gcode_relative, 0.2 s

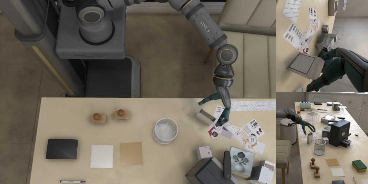R 492 -363 93, -56 -44 -71, 62 -78 -1, 81, tips 12 -7 104, 18 85 106, 3 87 105. Camera 242 -578 958, -1 32 -95, 100 1 -1

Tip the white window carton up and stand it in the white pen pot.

G91 G1 X-0.6 Y0.2 Z3.1 A3.7 B-4.9 C-5.4 S78.0
M100 (index) 0.0 -2.7 -0.2
M100 (middle) 0.9 -2.2 0.0
